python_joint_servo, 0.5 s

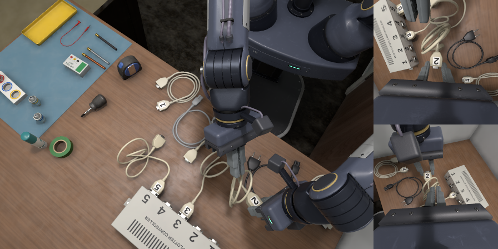R joints -23 37 -6 85 7 25 -54, 623 -4 205, 53 43 -73, 80 -54 25, 4. L joints 3 59 33 49 -35 72 -102, 663 81 139, 12 -28 -95, -81 53 -26, 30. Torso joints 448. Camera 762 -58 771, -31 -15 -94, -43 90 0
right.servo_j([-0.394, 0.641, -0.113, 1.488, 0.115, 0.435, -0.941])
right.gripper.move(0.004)
left.servo_j([0.047, 1.036, 0.571, 0.858, -0.608, 1.264, -1.782])
left.gripper.move(0.030)
torso.move(0.448)

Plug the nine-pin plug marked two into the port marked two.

right.servo_j([-0.537, 0.681, -0.175, 1.514, 0.086, 0.378, -0.812])
right.gripper.move(0.007)
left.servo_j([0.047, 1.037, 0.571, 0.857, -0.607, 1.265, -1.782])
left.gripper.move(0.021)
